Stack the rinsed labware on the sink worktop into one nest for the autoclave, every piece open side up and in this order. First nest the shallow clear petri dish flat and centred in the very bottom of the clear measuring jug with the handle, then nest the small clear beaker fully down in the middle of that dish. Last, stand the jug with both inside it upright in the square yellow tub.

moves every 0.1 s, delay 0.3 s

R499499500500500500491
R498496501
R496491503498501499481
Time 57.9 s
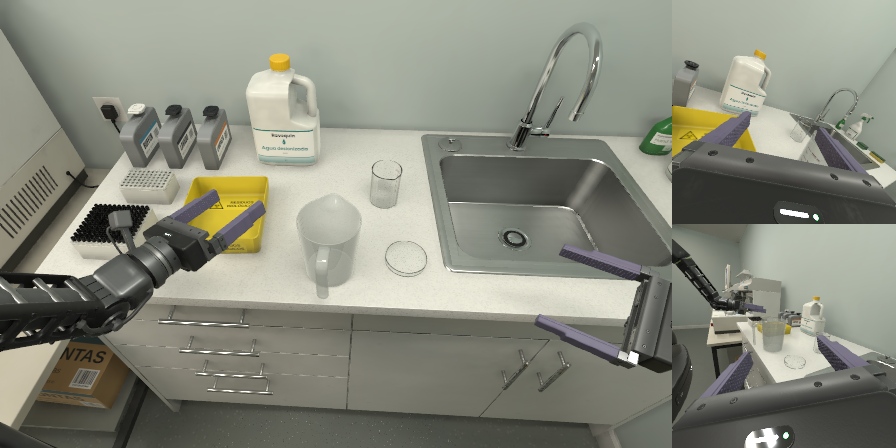C548 R578618328416507554549470582110e614596211 L454618372554507584583476449110e421547262

R492485507496502497500 L499499499
R487480512494503496485
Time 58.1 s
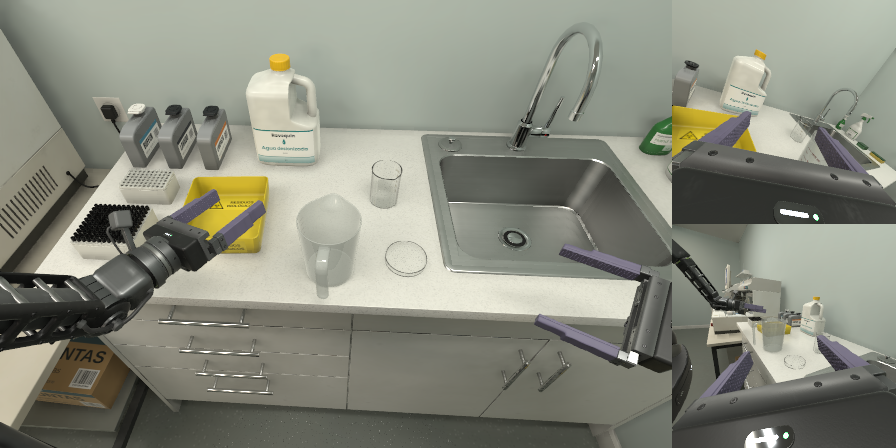C548 R577617328416507554550470582106e614595212 L454618372554507584583476449110e421547262

R481479519492503495500
R475482526491504495490 L499500500
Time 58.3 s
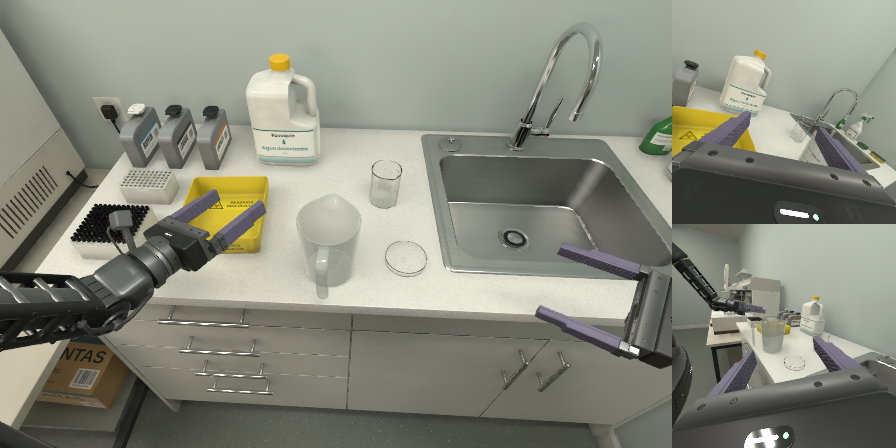C548 R576615329417510555550472582091e612591212 L454618372554507584583476449110e421547262

R469489532491505494500
R465496535490505494489
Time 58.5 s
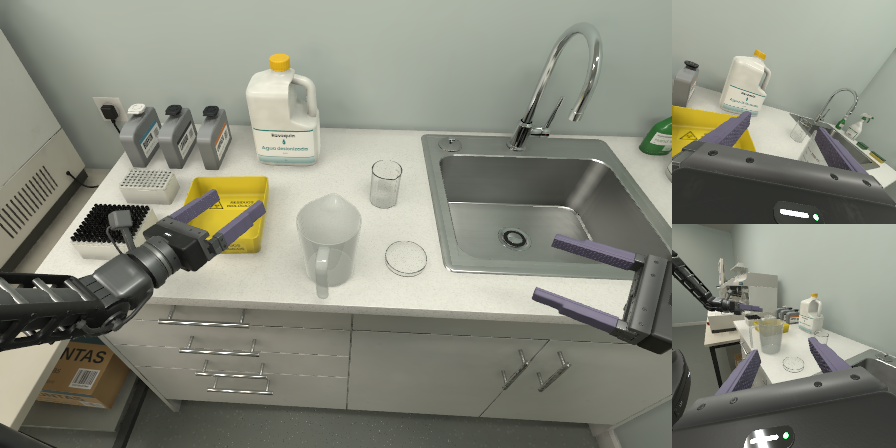C548 R572610334419517556551475582082e610584214 L454618372554507584583476449110e421547262

R463500536490505494500e491470533
R463502537491505494492
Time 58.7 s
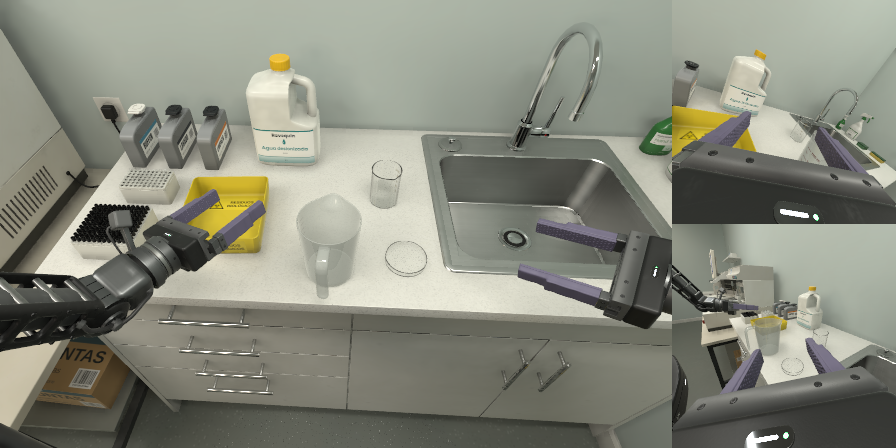C548 R568608338421522557552478582073e609581216 L454618372554507584583476449110e421547262

R464503536491505494500
R465506535490505494495
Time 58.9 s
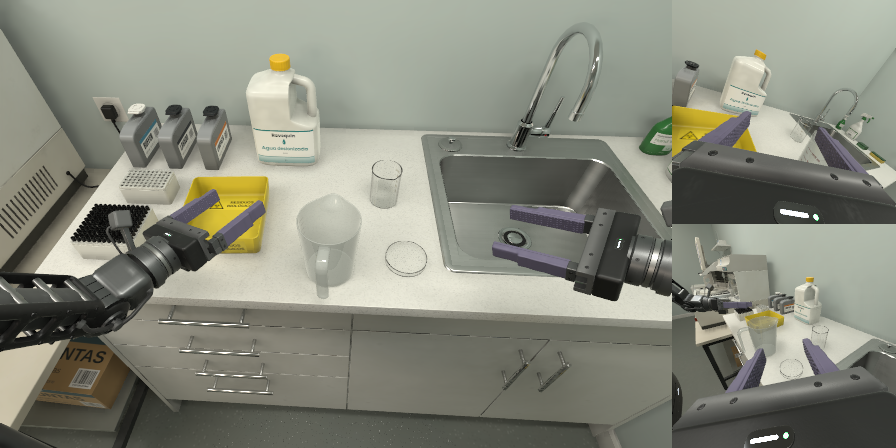C548 R558608348425533557554482582062e606570226 L454618372554507584583476449110e421547262

R470513531490506494500
R476522525490506494496
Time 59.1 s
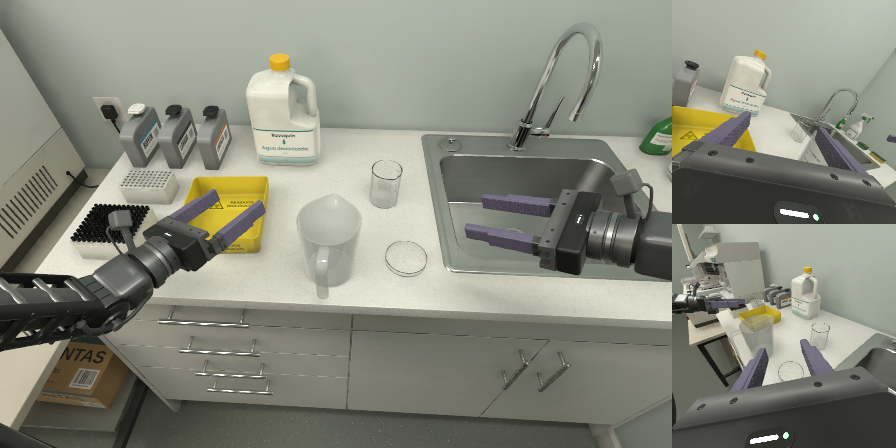C548 R550608356428540557556486581056e602562235 L454618372554507584583476449110e421547262

R483532517491505494500
R490542510491504494500
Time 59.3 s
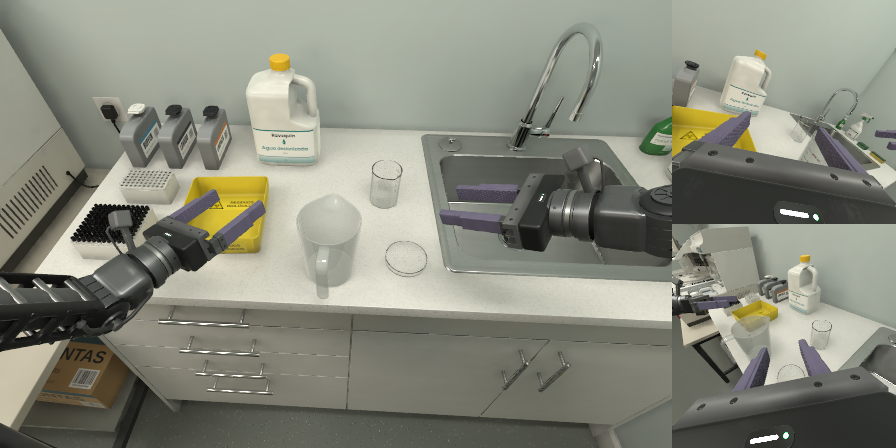C548 R543611363432548556559490580051e595555244 L454618372554507584583476449110e421547262

R495548506491505493495e432477539
R496550506491505493500e435487540
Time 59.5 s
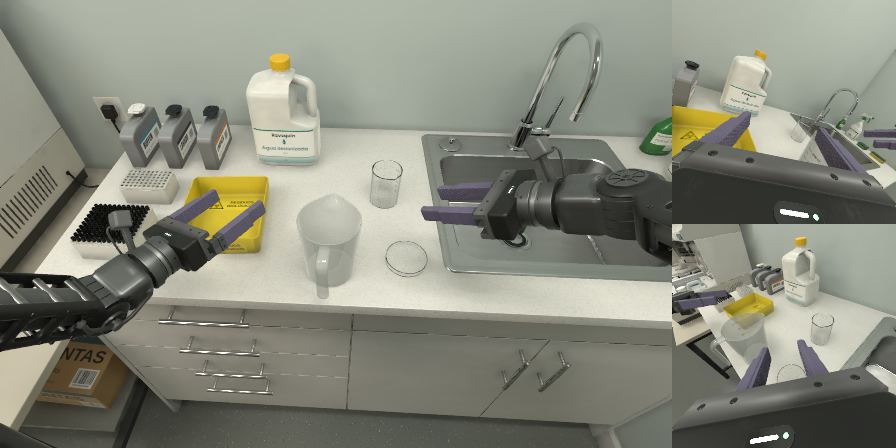C548 R538618367437555554561493579047e587550251 L454618372554507584583476449110e421547262

R497551505491505494500e451498540
R498546503492504495500e466504534
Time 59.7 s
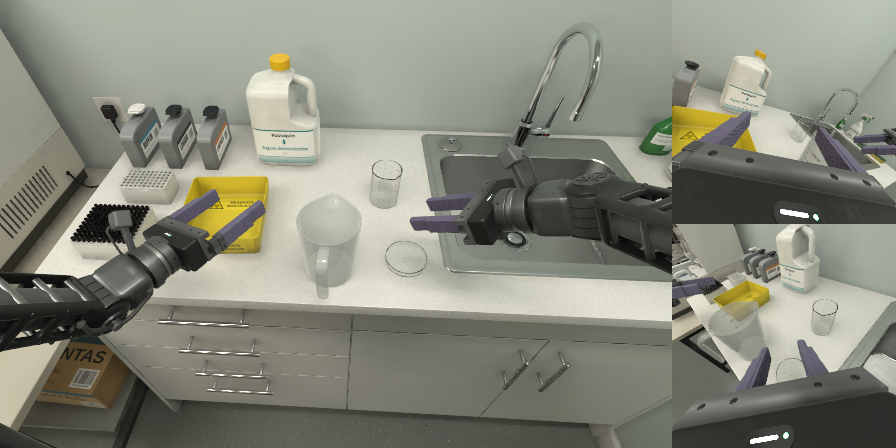C548 R537628369441562552563495577042e572545260 L454618372554507584583476449110e421547262

R499535501494503496500e476506525
R499523501496503497500e485505516
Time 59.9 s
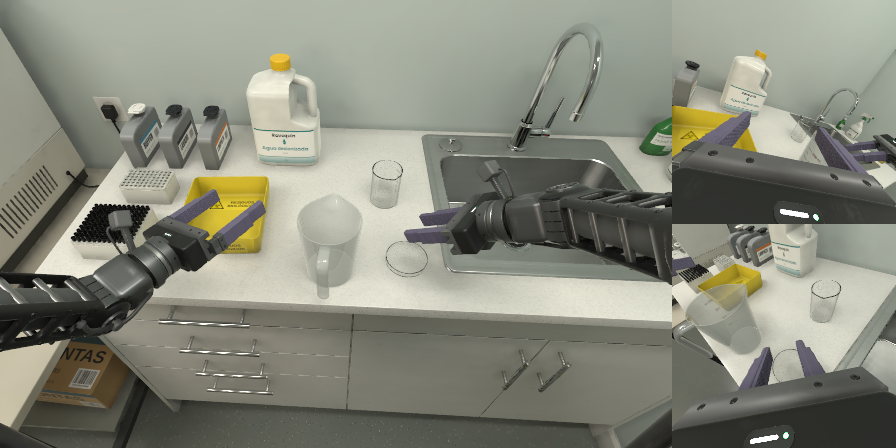C548 R536640370446568549566498575042e561544269 L454618372554507584583476449110e421547262

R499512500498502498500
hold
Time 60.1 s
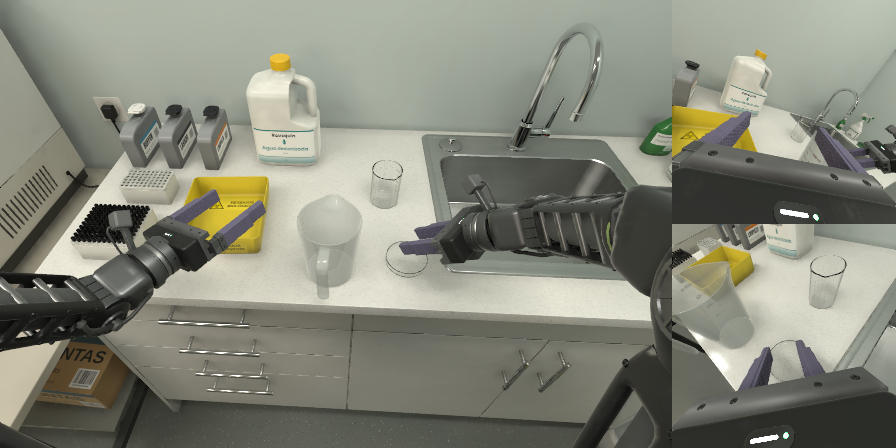C548 R536648370449572547567500574042e555545275 L454618372554507584583476449110e421547261

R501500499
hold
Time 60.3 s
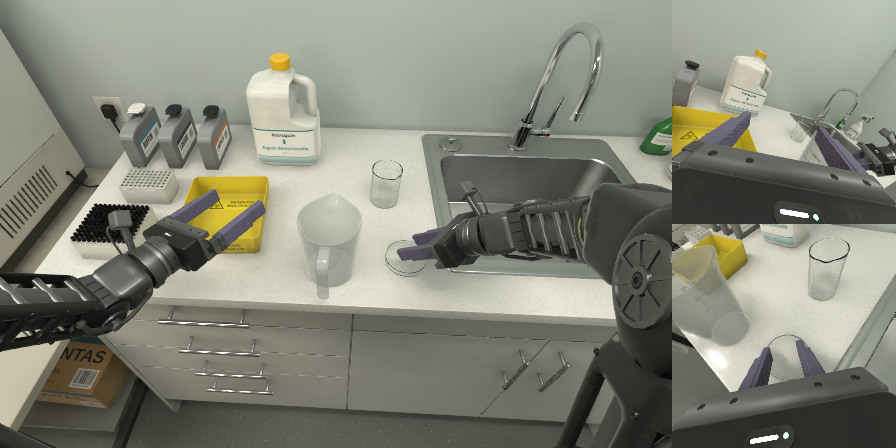C548 R535651371451574546569500573042e553546277 L454618371554507584583476449110e421547261

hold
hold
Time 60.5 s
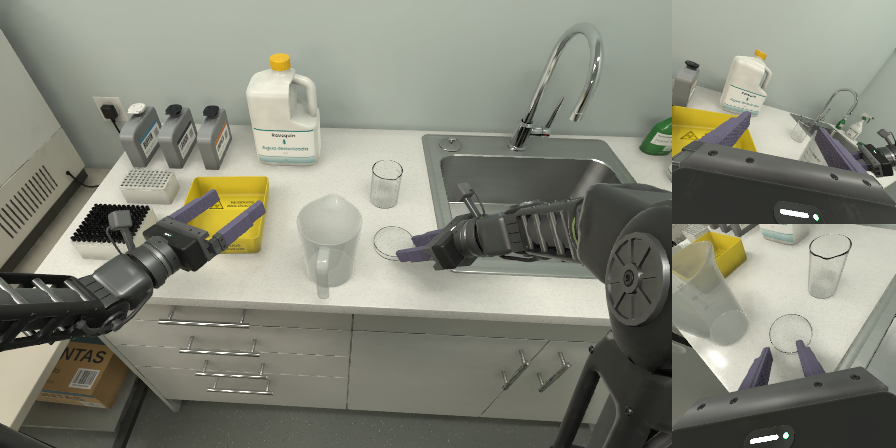C548 R536652371451574546569500573042e553546277 L454618371554507584583476449110e421547262

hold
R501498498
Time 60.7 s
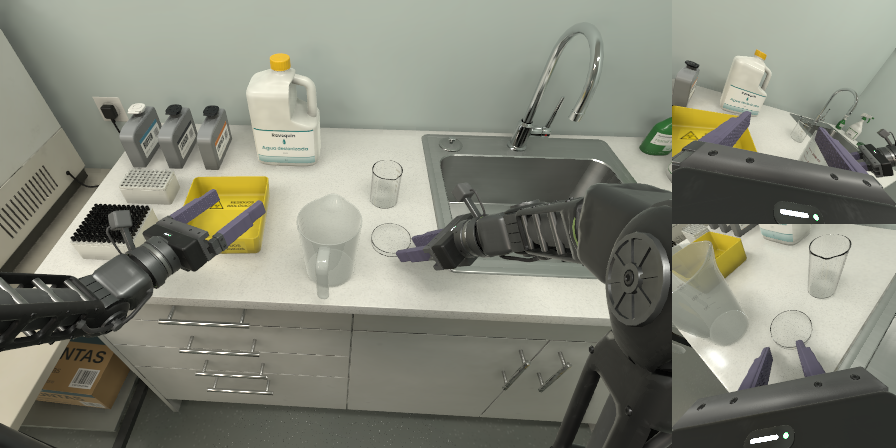C548 R536652371452574546569500573042e553546277 L454618372554507584583476449110e421547262

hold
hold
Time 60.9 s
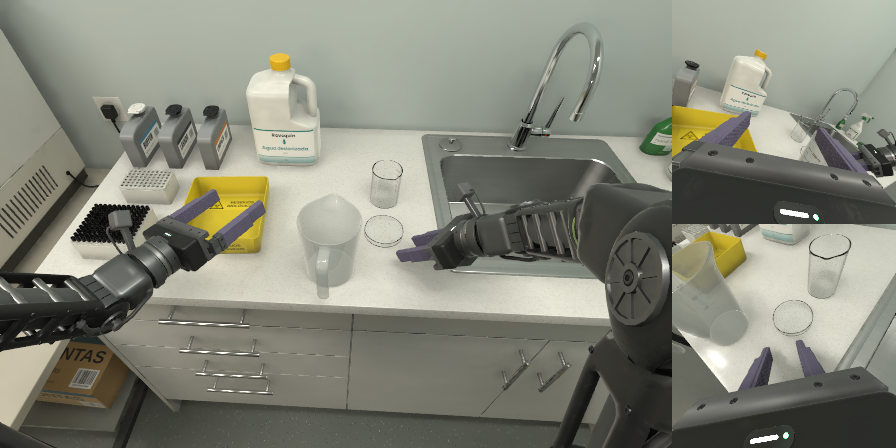C548 R536652371452574546569500573042e553546277 L454618372554507584583476449110e421547262

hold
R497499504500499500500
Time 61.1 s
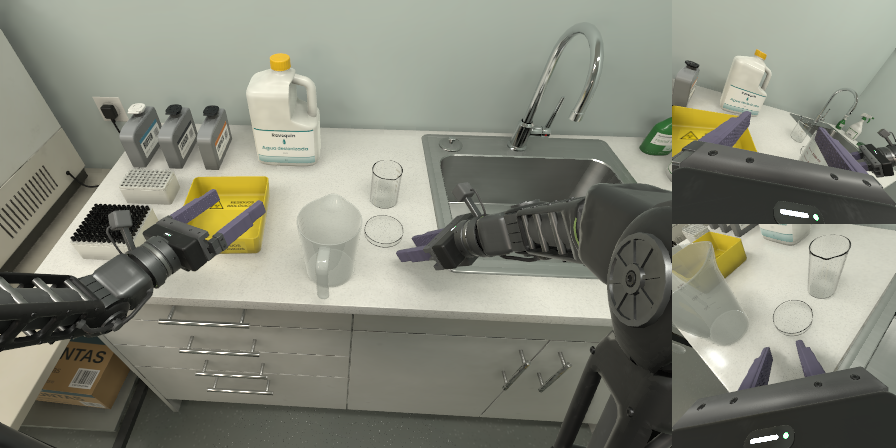C548 R536651371452574546569500573042e553546277 L454618372554507584583476449110e421547262

R494499511
R489499521500498500500
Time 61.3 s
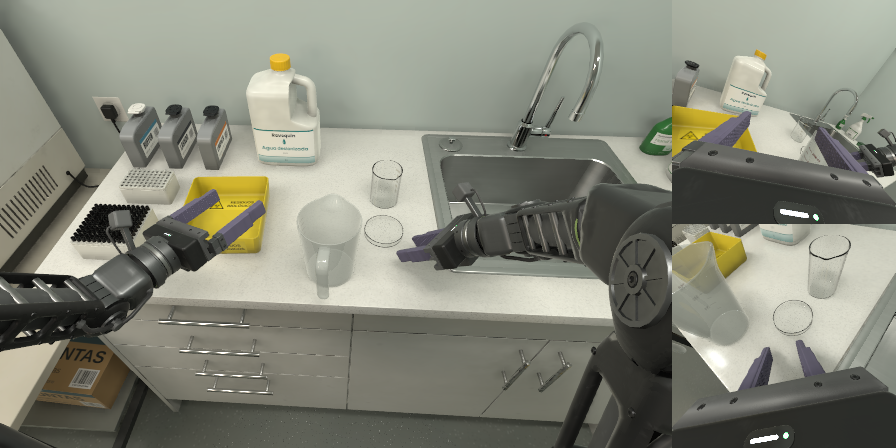C548 R536651371452574546569500573042e553546277 L454618372554507584583476449110e421547262

R485499528500497500500
R483499531500498500500
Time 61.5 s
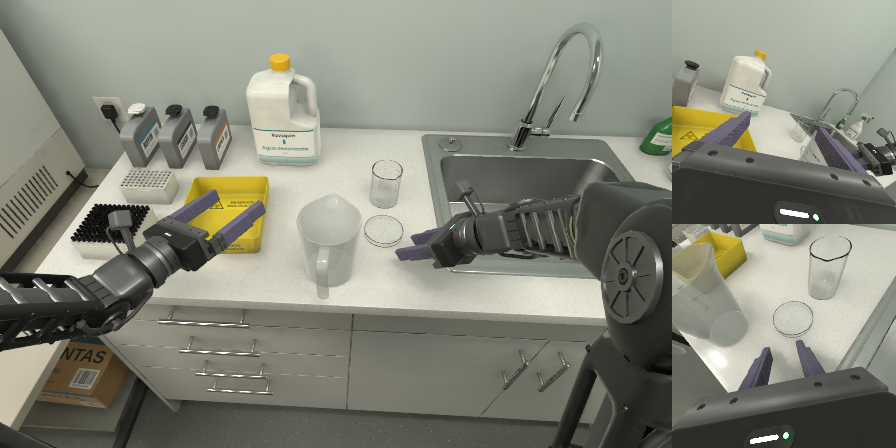C548 R534651373451574546568500573042e551547279 L454618372554507584583476449110e421547262

R483499530500498500500
R487499523
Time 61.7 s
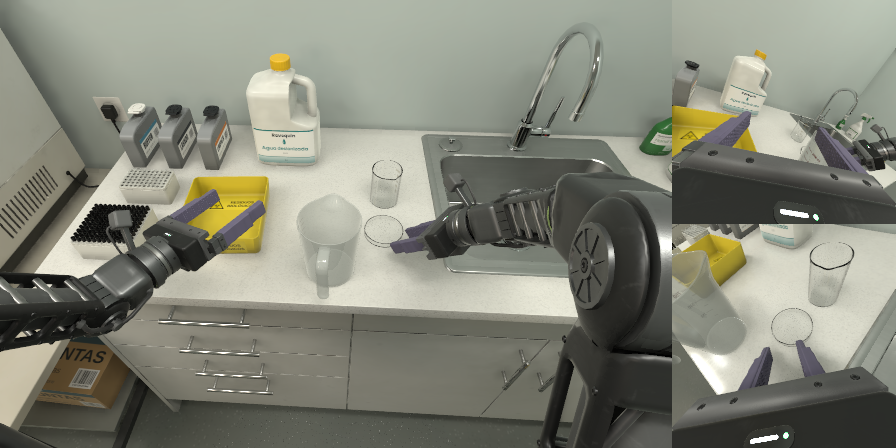C548 R531651379450575544566500575042e548549284 L454618372554507584583476449110e421547262

R492499514501499500500
R497499506
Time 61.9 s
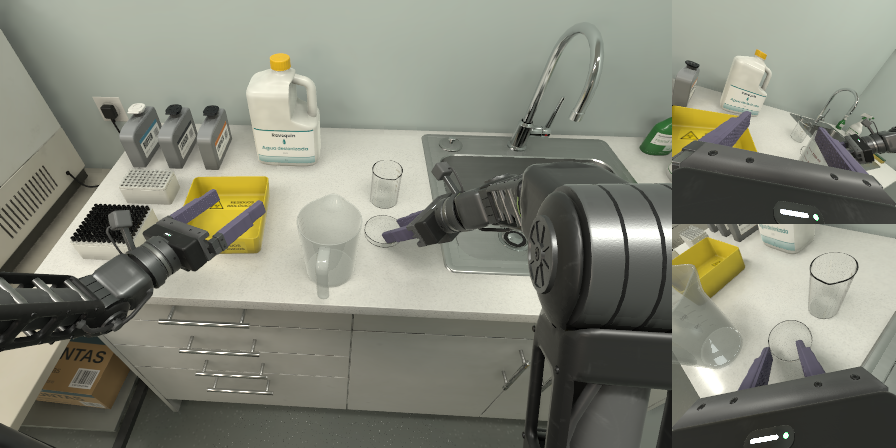C548 R527651386450575543565500576042e544553289 L454618371554507584583476449110e421547261

R500499501
hold
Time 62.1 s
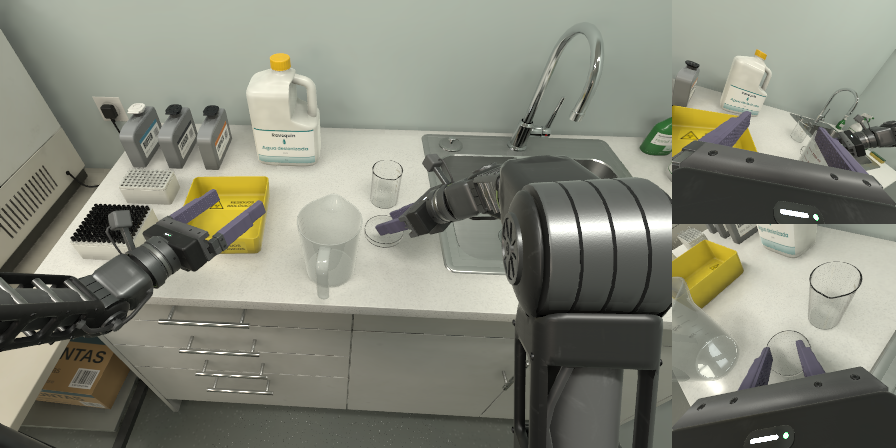C548 R525651390449575543565500576042e543554292 L454618371554507584583476449110e421547261

hold
R500501500
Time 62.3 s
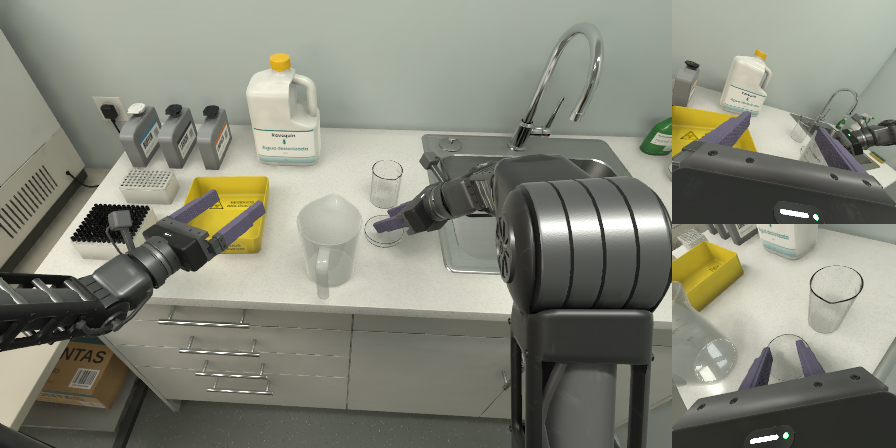C548 R525651390449575543565500576042e542555292 L454618371554507584583476449110e421547261

R500503500
R499507501
R499509501500500501500e496506507
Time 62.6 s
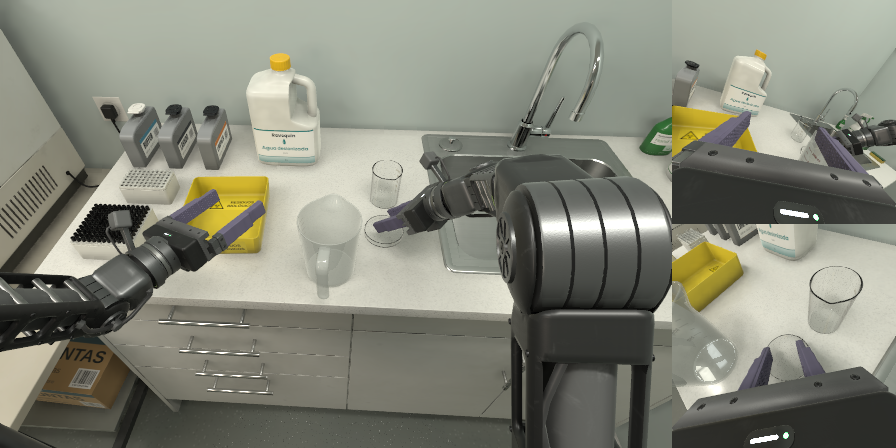C548 R525651390449575543565500576042e543555292 L454618371554507584583476449110e421547261

R499509500
R499509500
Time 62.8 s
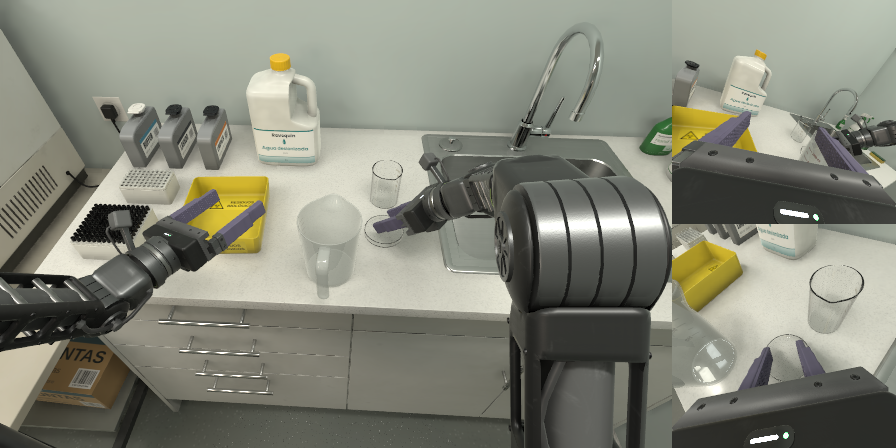C548 R525653391449575543565500576042e542555293 L454618371554507584583476449110e421547261

R500507500
R501504499500500500518
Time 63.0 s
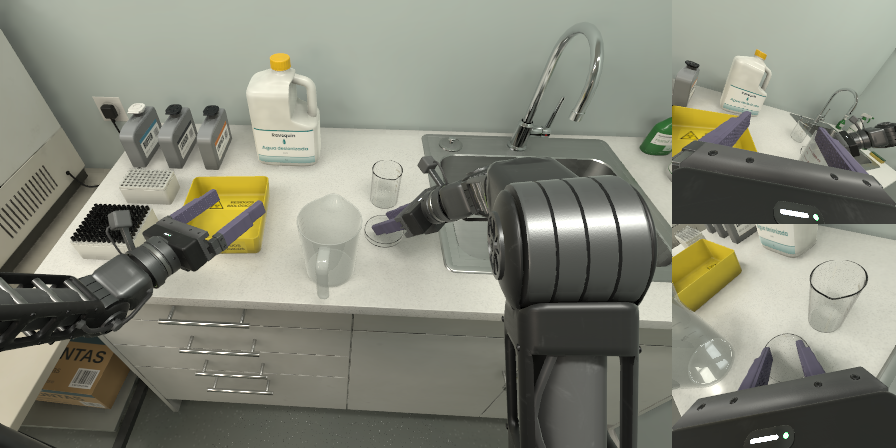C548 R524655391449574543564500576042e541557294 L454618371554507584583476449110e421547261

hold
hold
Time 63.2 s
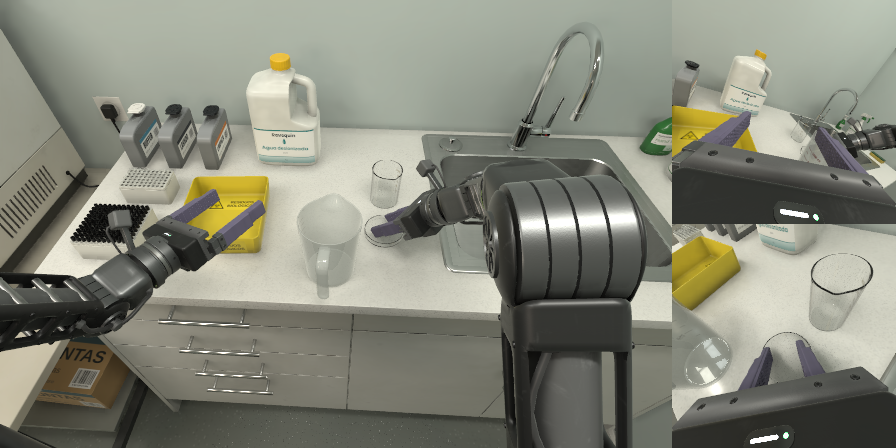C548 R524657391449574543564500576042e541557296 L454618371554507584583476449110e421547261

hold
hold
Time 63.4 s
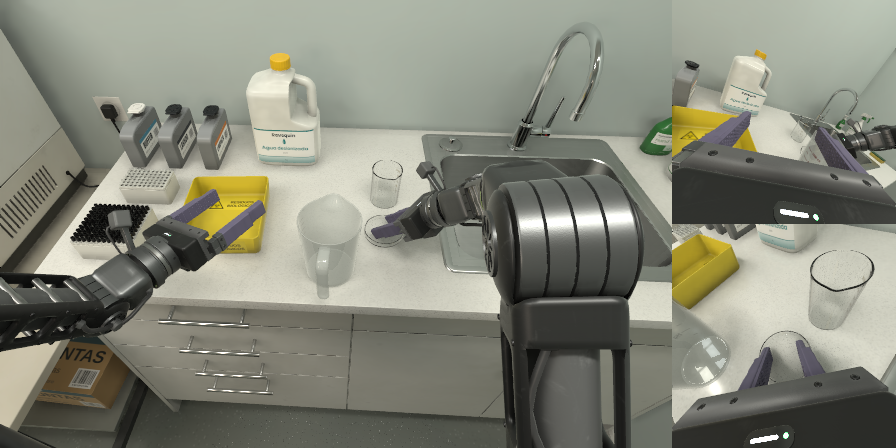C548 R524658391449574543564500576042e541557296 L454618371554507584583476449110e421547261

hold
hold
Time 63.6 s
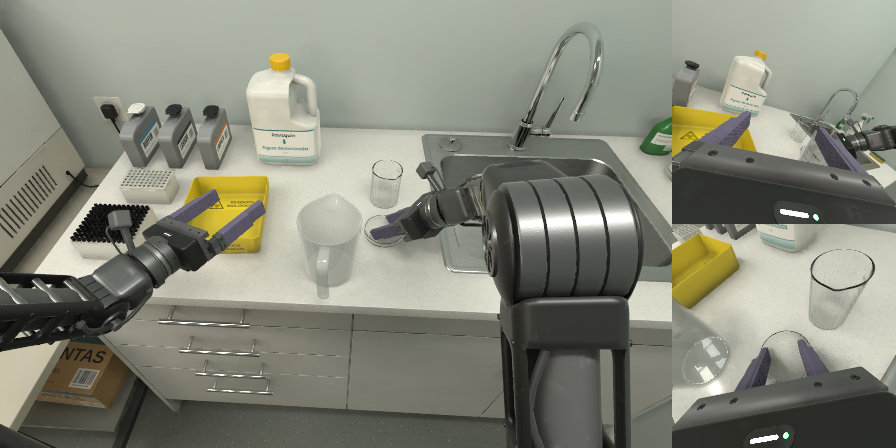C548 R524658391449574543565500576056e541557296 L454618371554507584583476449110e421547261

hold
R500495499
R500489499
R500479498499498499500
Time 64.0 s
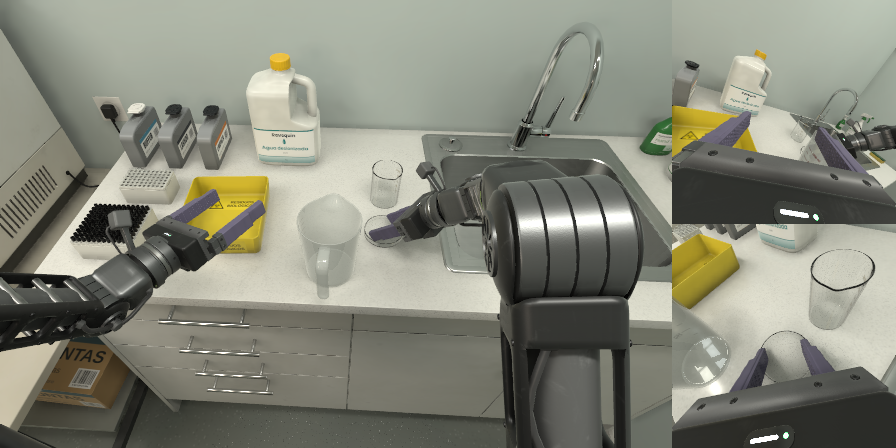C548 R524658391449574543565500576057e541557296 L454618371554507584583476449110e421547261

R500470497499497497500
R499460497498496496500
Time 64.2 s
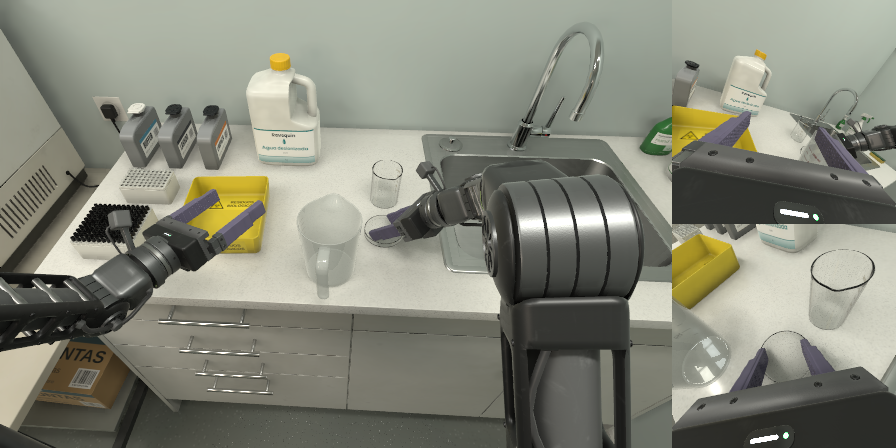C548 R524656391449574543565500576057e541557295 L454618371554507584583476449110e421547261

R498452496497495496500e492492486
R498448495496494495500
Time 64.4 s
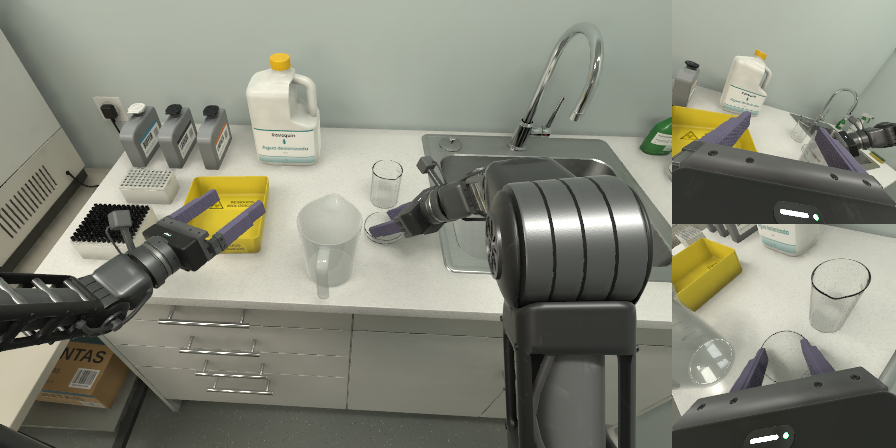C548 R524651391449575541563500578057e541555292 L454618371554507584583476449110e421547261

R496449494496493494500
R492454491496493494500
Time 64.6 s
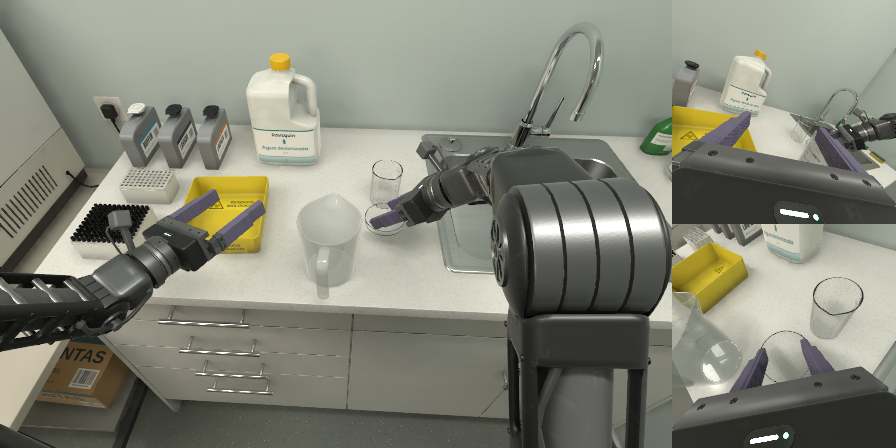C548 R524642391450577539561500579057e540553289 L454618371554507584583476449110e421547261

R486461486496494494500
R477471478496493494500
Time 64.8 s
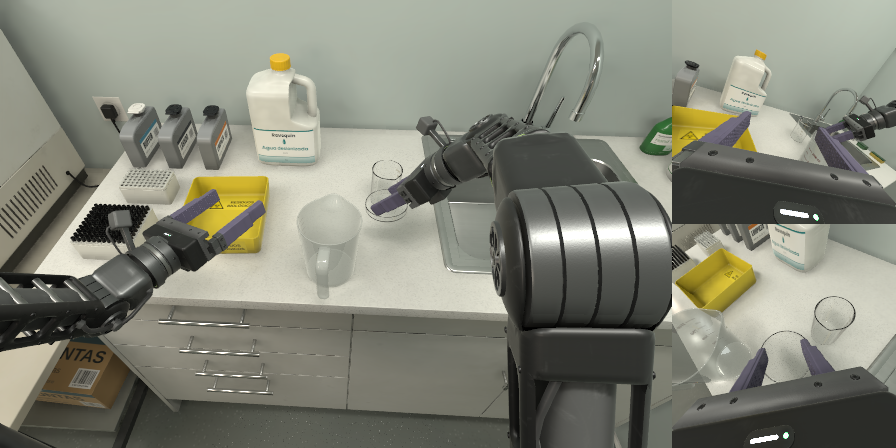C548 R523633390451580535558500582057e539552287 L454618371554507584583476449110e421547261

R470479473497493495500
R468487473497494495500
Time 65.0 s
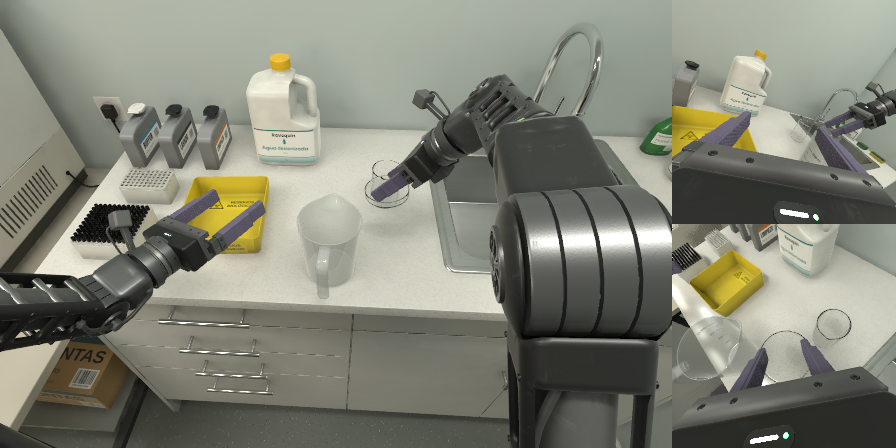C548 R522623388453583530554499584057e538551286 L454618371554507584583476449110e421547261

R471493475497495496500e495495485
R478496481498496497500
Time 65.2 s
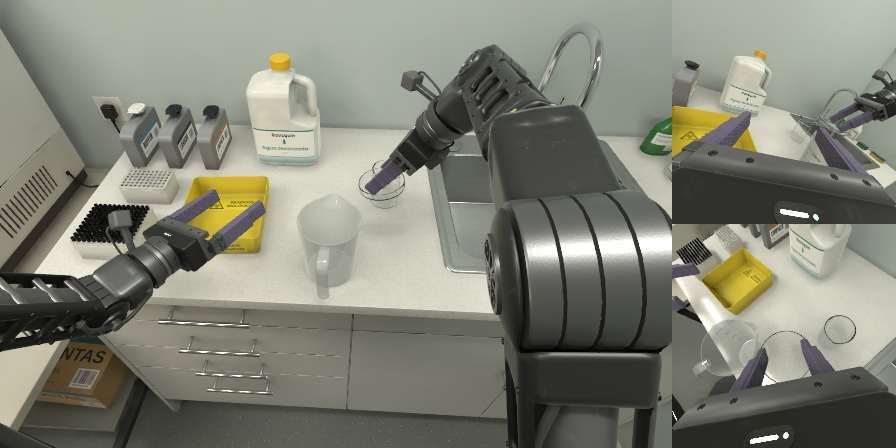C548 R515616382456587525548499588057e535549280 L454618371554507584583476449110e421547261

R487497487
R494498493499499499500
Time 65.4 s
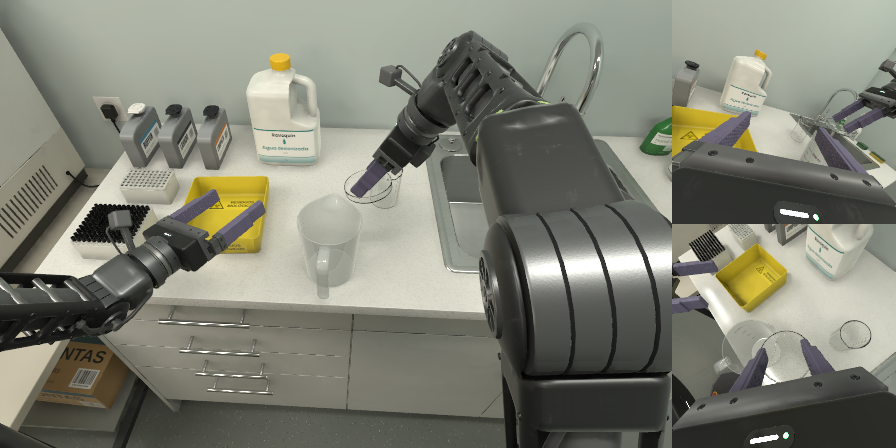C548 R510614378458588522545499589057e534549279 L454618371554507584583476449110e421547261

R499499497
hold
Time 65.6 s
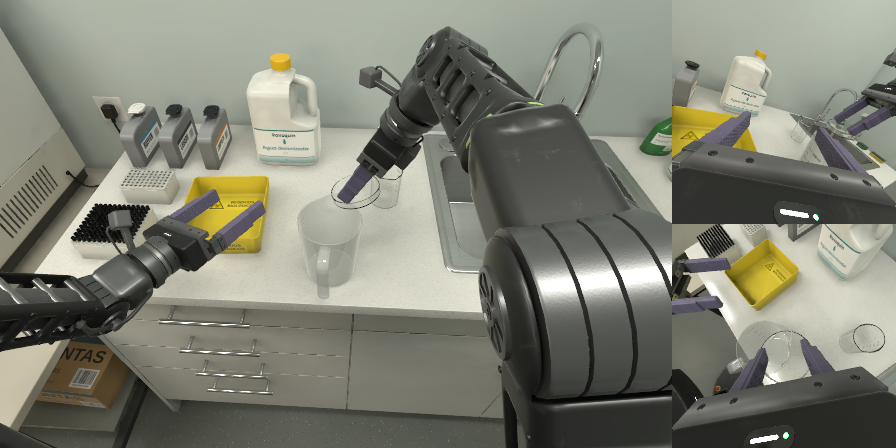C548 R505613374460589520543500590057e533548276 L454618372554507584583476449110e422547262

hold
hold
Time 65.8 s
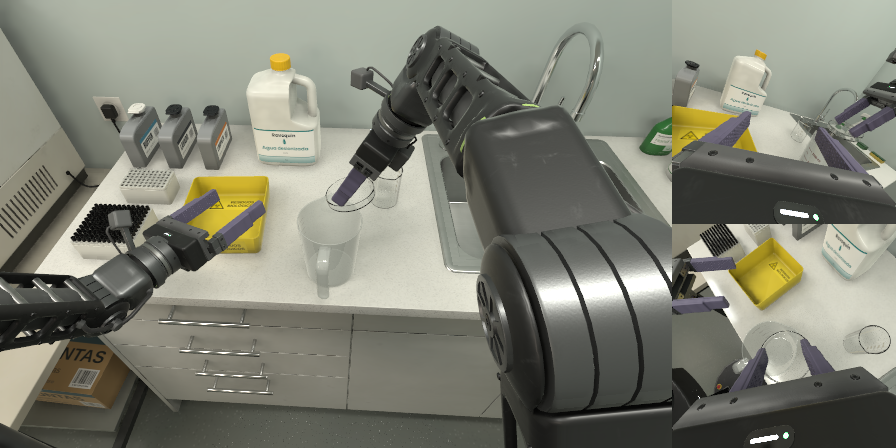C548 R503612372461590519542500591057e533548275 L454618372554507584583476449110e421547262

hold
R496500496499500499500
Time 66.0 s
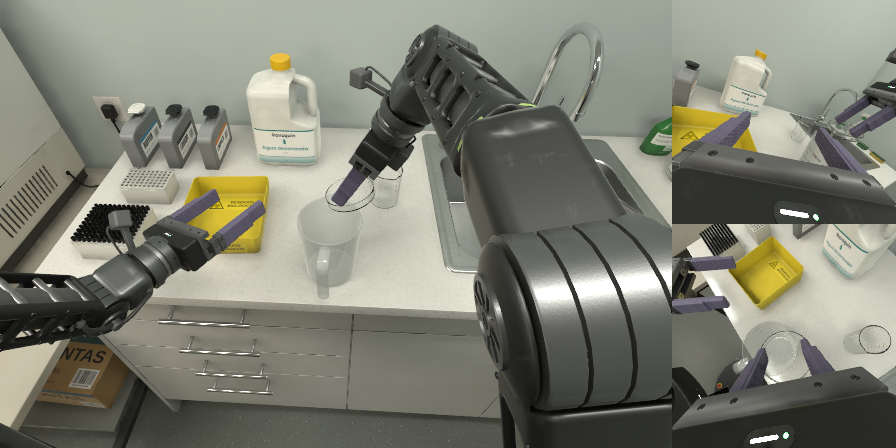C548 R503613372460590518542500591057e533548275 L454618371554507584583476449110e421547261

R491502493498500497500
R486507490497500493500
R484513488496500490500e483505500
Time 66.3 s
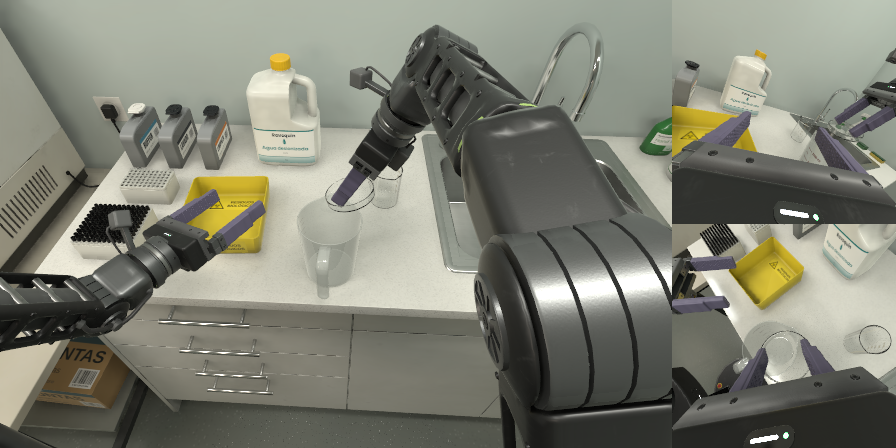C548 R503613372461590518542500591057e532548275 L454618371554507584583476449110e421547261

R485522489495500488500e482508505
R490530492494500487500
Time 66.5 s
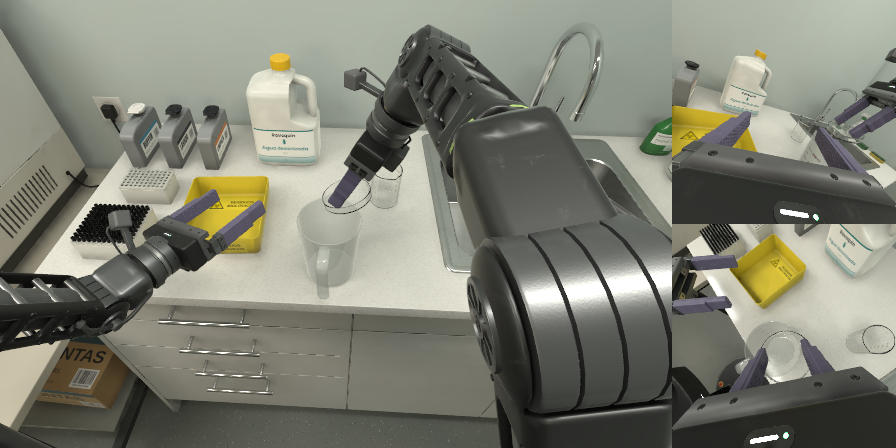C548 R500614370464592516542501591057e529549275 L454618371554507584583476449110e421547261

R495537496494500487500
R499540498494500488500
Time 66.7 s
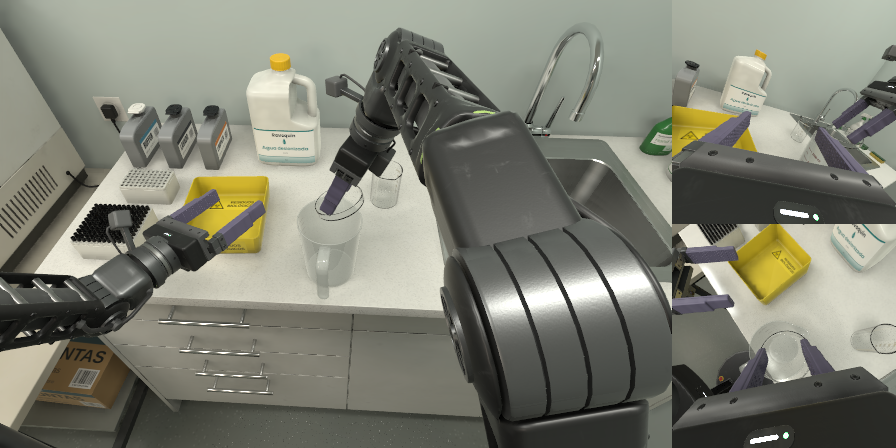C548 R496617368471595513542500591057e525550275 L454618372554507584583476449110e422547262

R501539498495500490500
R501537498496500491500
